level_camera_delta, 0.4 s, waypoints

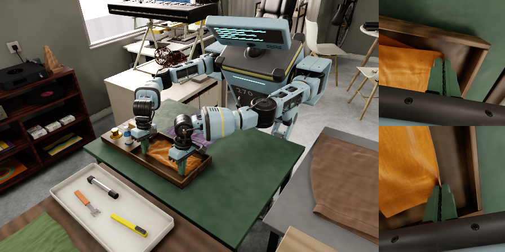R -242 725 901, -9 99 -14, -64 -16 -75, 2. L -72 726 759, -10 99 -10, -63 -14 -77, 2. Base. Camera 755, -3 55 83, 100 6 0

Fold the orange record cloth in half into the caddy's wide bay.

R498499497500500500516 L498500498500500500516 B500500500
